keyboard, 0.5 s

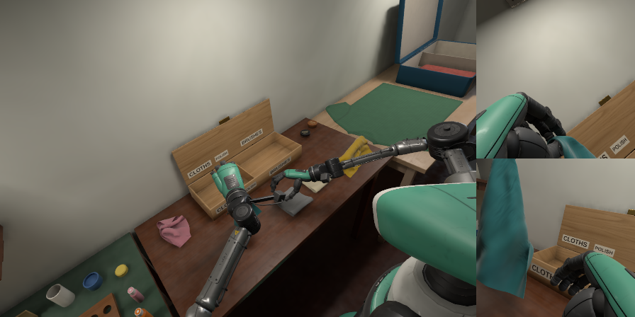R 54 744 625, -59 76 -27, -76 -41 50, 45, tips 15 18 124, 21 78 125, 4 79 125, -12 79 122, -28 81 109. L -109 534 549, -24 65 72, 22 76 -61, 0, tips 17 -45 121, 22 -58 125, 5 -57 124, -12 -54 122, -28 -55 109. Base. Camera 1692, -10 65 75, 99 15 0

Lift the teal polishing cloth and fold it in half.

R> a34 f13 s2 k18 e6 l3 x3 thumb 0 -2 0 index 0 1 0 ring 0 -2 0 little 0 -2 0
